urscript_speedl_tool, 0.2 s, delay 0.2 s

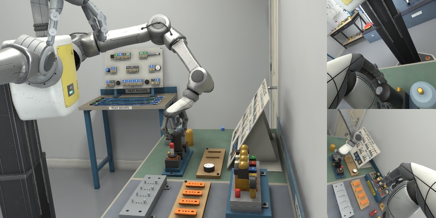R -216 14 855, 0 100 0, 93 0 36, 104, tips 9 -10 133, 25 112 135, 7 113 135, -11 113 131. L 15 414 1266, 0 100 0, 95 0 32, 35, tips 14 -24 134, 25 -76 135, 7 -75 135, -11 -47 60. Base. Camera 535, -2 24 97, 100 8 0

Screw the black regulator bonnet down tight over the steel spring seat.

speedl(in_tool([0.000, 0.000, 0.000, 0.00, 0.00, 0.00]), a=5) # right
rq_move(0) # right
set_thumb([0.000, 0.000, 0.000]) # right
set_index([0.000, 0.000, 0.000]) # right
set_middle([0.000, 0.000, 0.000]) # right
set_ring([0.000, 0.000, 0.000]) # right
speedl(in_tool([0.000, -0.002, 0.001, -0.03, 0.01, 2.06]), a=5) # left
rq_move(205) # left
set_thumb([0.000, 0.000, 0.000]) # left
set_index([0.000, 0.000, 0.000]) # left
set_middle([0.000, 0.000, 0.000]) # left
set_ring([0.000, 0.000, 0.000]) # left
set_base([0.000, 0.000, 0.00])
